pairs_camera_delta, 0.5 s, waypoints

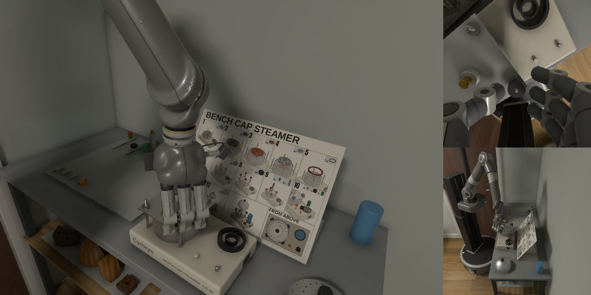R -89 141 573, -7 89 45, 34 45 -83, 34, tips 0 -30 176, 30 28 178, 0 28 178, -30 28 178. Base. Camera 1342, 7 -89 -45

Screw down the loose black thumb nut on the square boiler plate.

position x=+0 y=-1 z=+0 rotation rx=+3.9 ry=-50.0 rz=-25.5 grip=+1 thumb thumb_x=+0 thumb_y=+0 thumb_z=+0 index index_x=+0 index_y=-1 index_z=+0 middle middle_x=+0 middle_y=+0 middle_z=+0 ring ring_x=+0 ring_y=+0 ring_z=+0 | base forward=+0 left=+0 turn_left=+0.0
